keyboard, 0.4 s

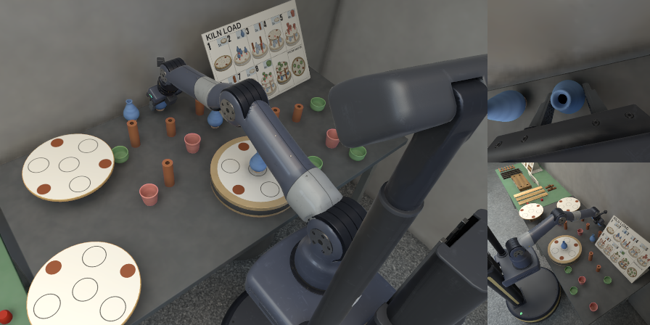R -223 948 1074, -31 88 35, 74 0 67, 51. Base. Camera 974, 5 75 65, 100 -7 0

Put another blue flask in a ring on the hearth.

> d17 r52 s20 q3 x6
